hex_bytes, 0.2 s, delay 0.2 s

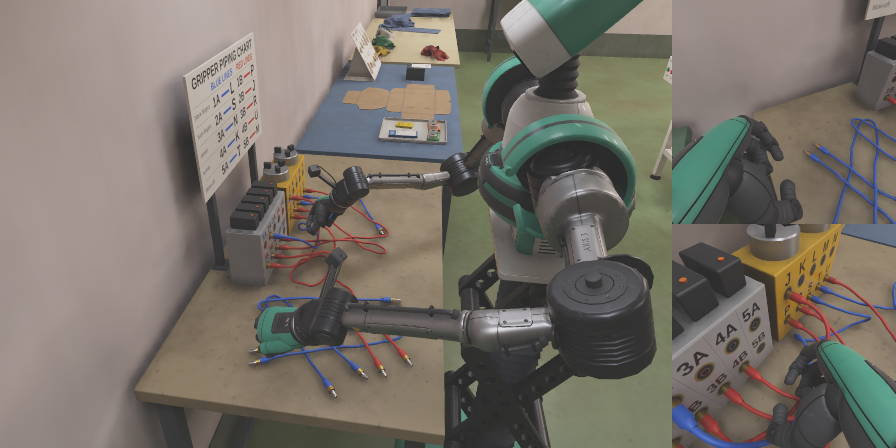R -78 733 1145, -50 83 -25, -14 21 97, 13, tips 17 28 107, 18 67 108, 6 44 74, -10 40 66, -21 39 59. L -84 638 656, 10 87 49, 98 1 -21, 13, tips 18 -27 106, 17 -67 108, 6 -43 74, -10 -40 66, -22 -39 59. Base. Camera 818, 0 53 85, 100 0 0

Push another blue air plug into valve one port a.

7B370E7CC938771589DE4800800800800800800800800800800800800800800800800800800800800800DC1800800800800800800800800800800800800800800800800800800
